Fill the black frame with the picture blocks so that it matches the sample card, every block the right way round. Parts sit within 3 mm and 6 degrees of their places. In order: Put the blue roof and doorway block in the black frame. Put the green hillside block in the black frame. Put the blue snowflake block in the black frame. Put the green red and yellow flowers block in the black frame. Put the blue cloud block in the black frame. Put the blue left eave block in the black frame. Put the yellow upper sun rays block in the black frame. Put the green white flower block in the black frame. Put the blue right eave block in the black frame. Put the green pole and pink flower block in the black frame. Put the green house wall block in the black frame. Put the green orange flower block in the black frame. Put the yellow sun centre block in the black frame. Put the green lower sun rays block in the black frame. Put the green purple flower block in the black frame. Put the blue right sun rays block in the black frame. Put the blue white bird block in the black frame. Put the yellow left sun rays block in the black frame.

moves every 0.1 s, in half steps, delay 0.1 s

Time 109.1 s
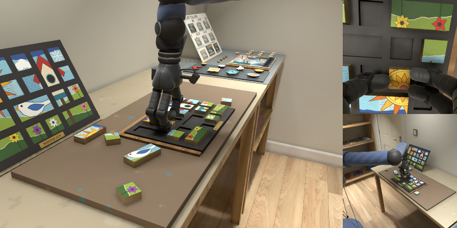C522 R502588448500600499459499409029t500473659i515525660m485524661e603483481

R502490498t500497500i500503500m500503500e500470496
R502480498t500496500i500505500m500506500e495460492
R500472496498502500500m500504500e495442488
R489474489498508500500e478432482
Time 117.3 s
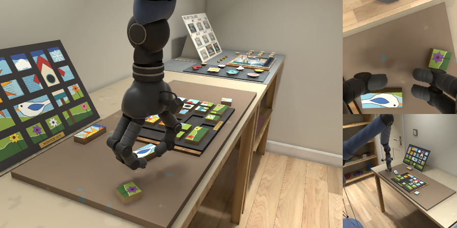C522 R489583384500600501424501435038t500469659i515529660m485530660e551425437

R469518416498516500500e433532467
R480522445496512500500e458550499
R492522477e479544516
R500516494498502502500e489528511
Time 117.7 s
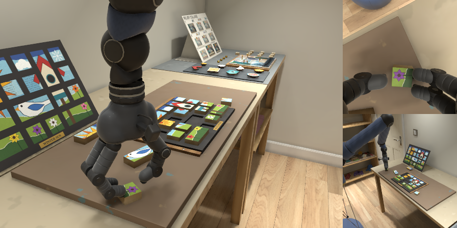C522 R484588371501600500418501442038t500469659i515529660m485530660e541429431

R502508498
hold
hold
hold
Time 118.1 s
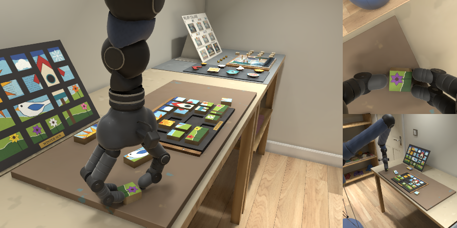C522 R484590371500600500418500442038t500469659i515529660m485530660e539432432

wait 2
R502496500
hold
R502498500
hold
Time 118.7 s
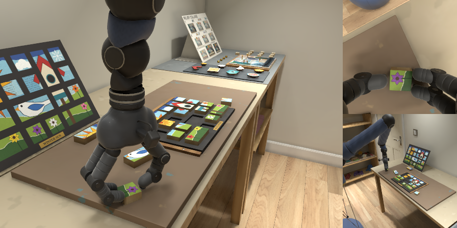C522 R484590371500600500418500442038t500469659i515529660m485530660e540432432

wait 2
Rt500508500i500495501m500495500
hold
Ri500495500m500495500
Rt500500499i500499499m500499499
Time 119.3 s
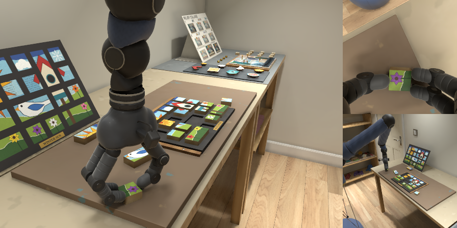C522 R484590371500600500418500442031t500473660i515527661m485527661e540432432

Rt500502498i500498498m500498498
Ri500497498
R502490498m500497499
R504476500
R509466507500494500500
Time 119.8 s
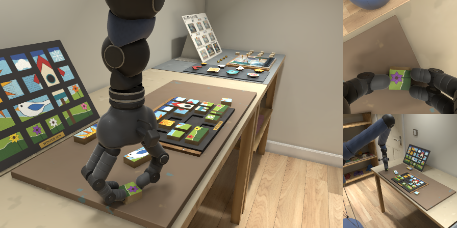C522 R484589371500600500418500442029t500474658i515525660m485526659e540432432

R516462521500482500500t500503499
R528466546498464500500i500497499m500497499
R542472575496444500500t500504498
R553480592494430498500t500505498i500496499m500496499
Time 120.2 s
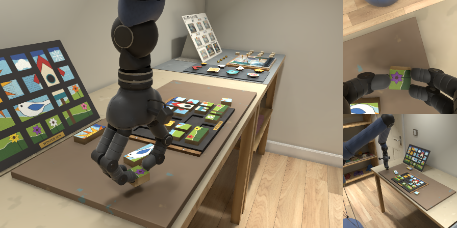C522 R490582381500600498435499424029t500474659i515525660m485525660e554428441

R558486594494428500500
R555490592496428500500
R555494592496428500500e588510551
R553496592496428502500e583494534
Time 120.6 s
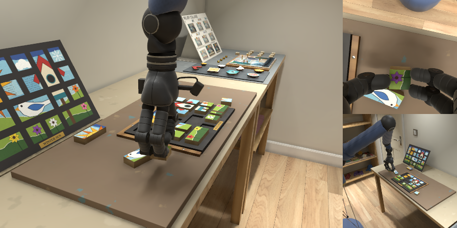C522 R502580401502600493483494402029t500474659i515525660m485525660e575431455

R554496594496430502500e576484522
R556494594496430504500e576484518
R556496594494428504500e572488516
R554498594494428504500e563484507
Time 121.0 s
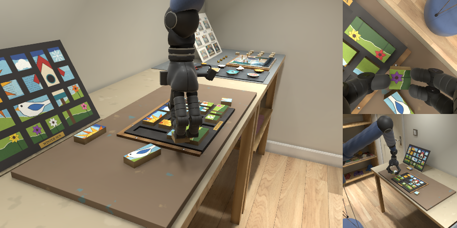C522 R513580420504599489535489407029t500474659i515525660m485525660e593428460

R550498596494430504500e550478498
R550496596494428506500e542474493
R554496598494426506500e535472489
R553498586494434506500e525476488
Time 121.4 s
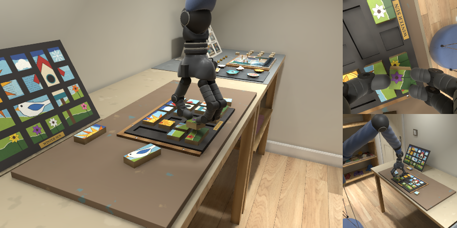C522 R523580438505599486573487433029t500474659i515525660m485525660e602423460

R543500563494452504500e513484491
R529500536496470504500
R515498513500486502500
R506496502
